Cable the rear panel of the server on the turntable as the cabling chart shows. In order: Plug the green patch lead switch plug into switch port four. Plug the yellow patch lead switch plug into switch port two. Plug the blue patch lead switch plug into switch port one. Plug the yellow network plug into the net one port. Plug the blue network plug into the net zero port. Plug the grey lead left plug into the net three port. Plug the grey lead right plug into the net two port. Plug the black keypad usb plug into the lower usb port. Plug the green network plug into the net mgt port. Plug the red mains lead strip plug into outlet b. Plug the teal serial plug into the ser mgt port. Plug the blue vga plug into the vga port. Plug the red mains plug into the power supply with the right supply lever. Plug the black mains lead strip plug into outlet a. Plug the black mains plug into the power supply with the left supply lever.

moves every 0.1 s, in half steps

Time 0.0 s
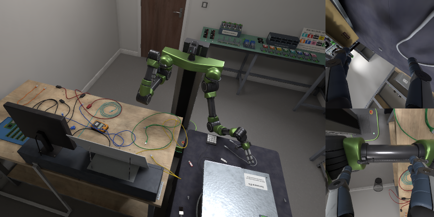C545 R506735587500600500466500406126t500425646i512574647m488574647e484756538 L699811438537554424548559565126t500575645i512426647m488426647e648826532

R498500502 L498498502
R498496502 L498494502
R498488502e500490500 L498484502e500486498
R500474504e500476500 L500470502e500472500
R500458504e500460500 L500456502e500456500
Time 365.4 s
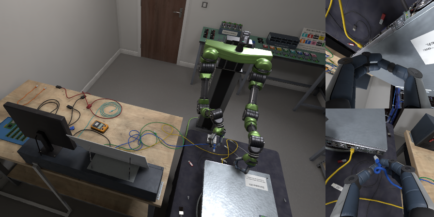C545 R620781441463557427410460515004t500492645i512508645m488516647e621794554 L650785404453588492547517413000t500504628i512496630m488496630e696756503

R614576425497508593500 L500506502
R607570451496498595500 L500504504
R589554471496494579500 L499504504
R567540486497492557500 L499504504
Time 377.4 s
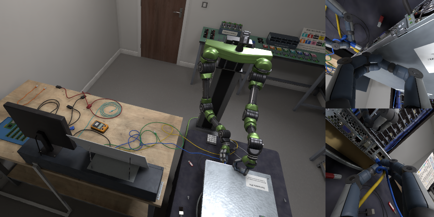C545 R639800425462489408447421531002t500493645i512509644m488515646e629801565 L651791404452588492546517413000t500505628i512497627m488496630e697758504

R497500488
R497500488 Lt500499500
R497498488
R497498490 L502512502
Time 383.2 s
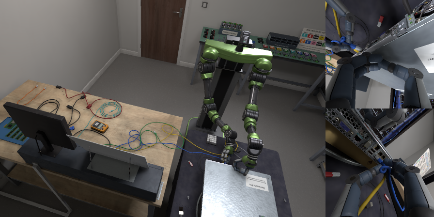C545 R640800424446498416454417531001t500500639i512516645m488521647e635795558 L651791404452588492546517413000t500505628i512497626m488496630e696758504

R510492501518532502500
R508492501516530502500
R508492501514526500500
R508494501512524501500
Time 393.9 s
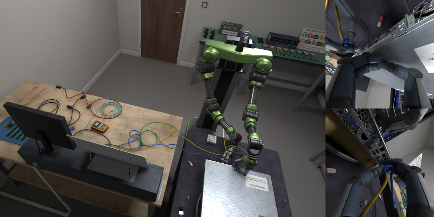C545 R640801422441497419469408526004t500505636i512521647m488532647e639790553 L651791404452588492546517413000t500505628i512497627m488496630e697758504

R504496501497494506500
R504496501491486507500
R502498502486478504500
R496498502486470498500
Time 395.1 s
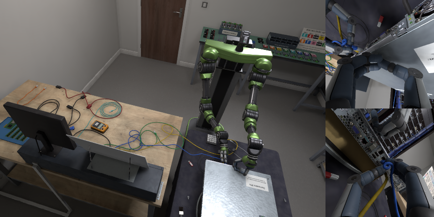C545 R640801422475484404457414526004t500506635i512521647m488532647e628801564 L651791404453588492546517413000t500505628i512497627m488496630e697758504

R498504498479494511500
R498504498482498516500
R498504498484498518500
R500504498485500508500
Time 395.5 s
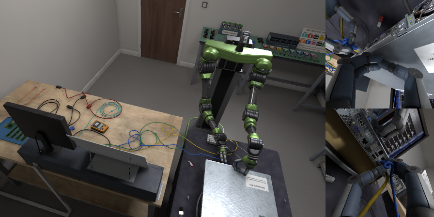C545 R639801421480472406463414534004t500506635i512522648m488532647e627801565 L651791404452588492546517413000t500505628i512497627m488496630e697758504

R500504498483500496500
R502504498482500488500
R502504498482500486500
R502504498485502496500
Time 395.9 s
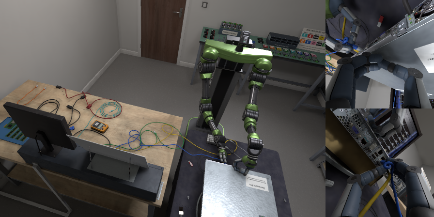C545 R639802421477465409459419542004t500506635i512522648m488532647e627800564 L651791404453588492546517413000t500505628i512497627m488496630e697758504

R500504498489504505500
R499506494497508508500
R499506492503512506500
hold
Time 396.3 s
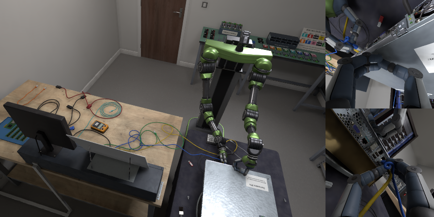C545 R640802421475462411463419545003t500507634i512522648m488532647e628799562 L651790404452588492546517413000t500505628i512497627m488496630e697758504

hold
Lt500499500
Lt500500499
Lt500500499
hold
Lt500499500
R498500498
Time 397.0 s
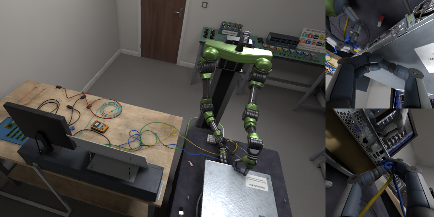C545 R639803421473462411464419546003t500507634i512522648m488532647e629799562 L651790404452588492546517413000t500505628i512497627m488496630e696757504

R500498498
R500498498498498500500
R500498498496496500500
R500498500492494503500
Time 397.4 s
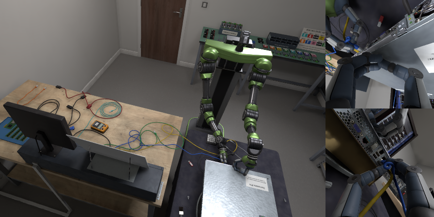C545 R639803420474462411464419546003t500507634i512522648m488532647e629799562 L651791404452588492546517413000t500505628i512497627m488496630e696758504

R500496500493492505500
R500496498493492505500
R500496498494494503500
R500498498494494499500
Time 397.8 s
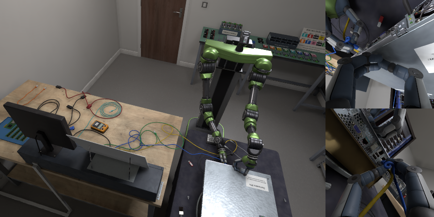C545 R640802420478458412464420547003t500507634i512522648m488532647e628799562 L651791404453588492546517413000t500505628i512497627m488496630e697758504

R500498498495496495500
hold
R500498498498498496500
R498498498498498500500
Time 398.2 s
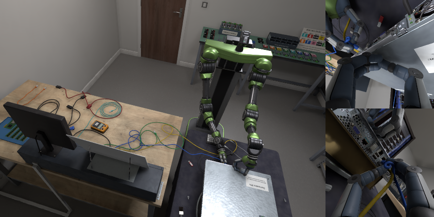C545 R640803420479457412461421548003t500507634i512522648m488532647e628799561 L651791404453588492546517413000t500505628i512497627m488496630e697758504

R498498498500500504500
R496500499
R496500497
R496502497502500500500
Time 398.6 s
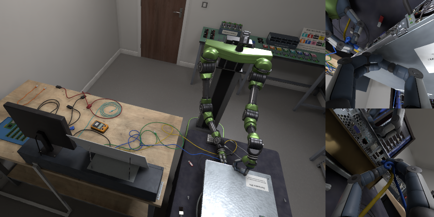C545 R639803420479457412462421548003t500507634i512522648m488532647e628799561 L651791404452588492546517413000t500505628i512497627m488496630e697758504

hold
hold
hold
hold
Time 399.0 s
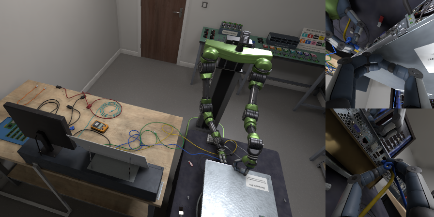C545 R639803420479457412462421548003t500507634i512522648m488532647e627799561 L651791404452588492546517413000t500505628i512497627m488496630e697758504

hold
R497500494
R497500490
R497500488
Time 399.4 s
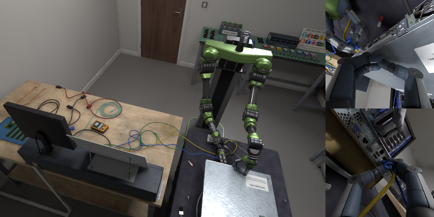C545 R639803419479457412462421548003t500507634i512522648m488533647e627798561 L651791404452588492546517413000t500505628i512497627m488496630e697758504

R496498486
R494498485
R494498483
R496498480 L502514504
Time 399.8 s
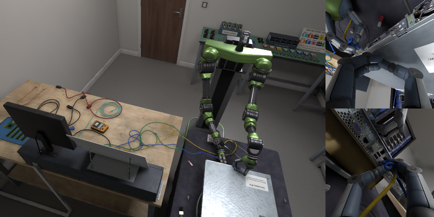C545 R639803418480457412462421548003t500508633i512523648m488533647e627797559 L651790404452588492546517413000t500505628i512497627m488496630e696757504

R496498482 L504514503
hold
Rm500497500
Rm500495499
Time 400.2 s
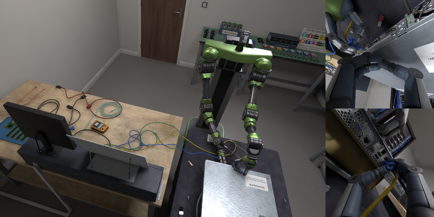C545 R638803418480457412462421548002t500510632i512524648m488534647e627797559 L651790404452587492546517413000t500505628i512497627m488496630e696757504

Rm500494499
Rm500492499
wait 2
R496496484
L508514503
R496496482
hold
R498496482 L508514501
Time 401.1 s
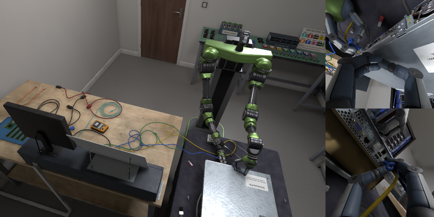C545 R638803418480457412462421548001t500510631i512524648m488534647e627797558 L651790404452587492546517413000t500505628i512497627m488496630e697758504

hold
R498496482
hold
hold
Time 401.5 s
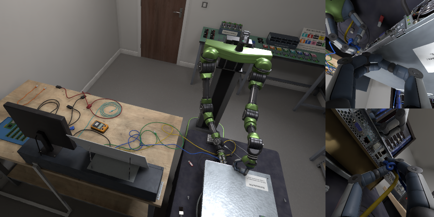C545 R638803418480457412462421548001t500510631i512524648m488534647e627797558 L651790404452587492546517413000t500505628i512496627m488496630e697757504

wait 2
R499496488 L504514501
R499496492 L502514502
R501496496
R502496498 L500514504
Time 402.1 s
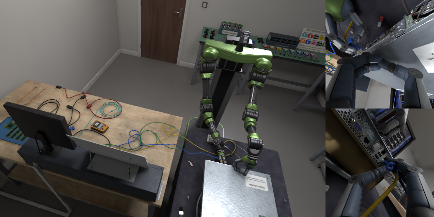C545 R638803418479457412462421548002t500510631i512524648m488534647e627797558 L651790404452588492546517413000t500505628i512496627m488496630e697757504

R502496500 Li500500503
R502496500
R502496500
Lt500499500
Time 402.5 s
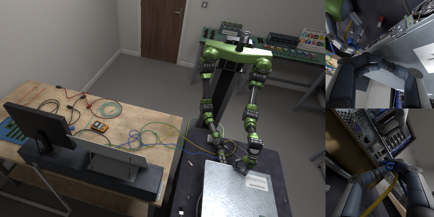C545 R639803418479457412462421547002t500509632i512523648m488533647e627797559 L651790404453588492546517413000t500505628i512497627m488496630e697758504

hold
hold
Rm500520500
Rm500524500
Rm500524499
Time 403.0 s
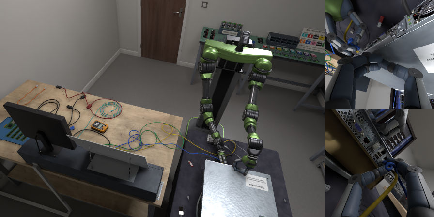C545 R639803418479457412462421547009t500509632i512523648m488547648e627797559 L651790404453588492546517413000t500505628i512497627m488496630e696758504

Rm500516498 L500514502t500498500i500500503
Rm500504500
Rm500499500
Rm500496501
Lm500501499
hold
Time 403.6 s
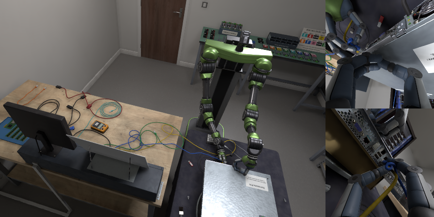C545 R639803418479457412462421547013t500509632i512523648m488557647e627797559 L651790404453588492546517413000t500504629i512496627m488496630e697758504

hold
R500498500
Lt500499499i500500503
hold
R500498498
R500498496
R499498492
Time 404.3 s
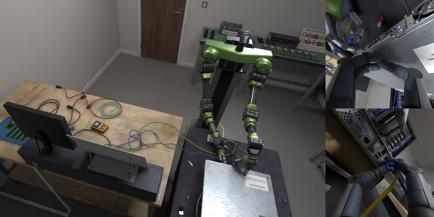C545 R639803418479457412462421547013t500509632i512523648m488556647e628797559 L651791404453588492546517413000t500504628i512496627m488496630e696758504

R497498490 Lt500499500
R497498488
R496498486
R496498484 L502514502
